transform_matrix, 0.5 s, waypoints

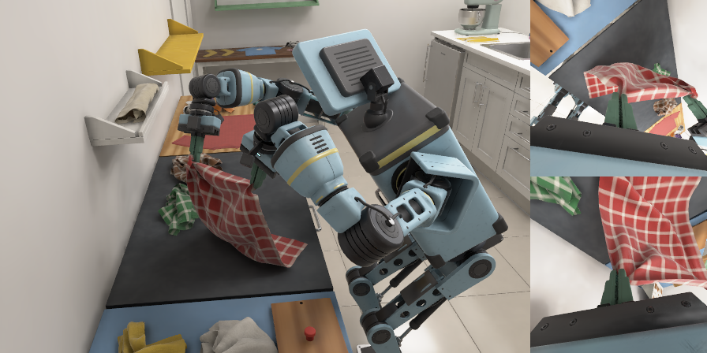R 676 45 1085, 20 50 -84, -93 38 1, 2. L 509 254 1109, 23 -32 -92, 63 -67 39, 2. Base. Camera 529 1168 1600, -4 -88 -46, -100 7 -4
right matrix: -0.323 -0.926 0.197 0.676 -0.777 0.378 0.503 0.045 -0.540 0.010 -0.842 1.085; gripper: 0.002
left matrix: 0.747 0.625 0.226 0.509 0.663 -0.675 -0.324 0.254 -0.050 0.392 -0.919 1.109; gripper: 0.002
base: 0.000 0.000 0.000

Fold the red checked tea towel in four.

right matrix: -0.286 -0.938 0.195 0.631 -0.788 0.346 0.509 0.010 -0.545 -0.008 -0.839 1.154; gripper: 0.000
left matrix: 0.806 0.526 0.270 0.488 0.591 -0.733 -0.338 0.236 0.020 0.432 -0.902 1.176; gripper: 0.000
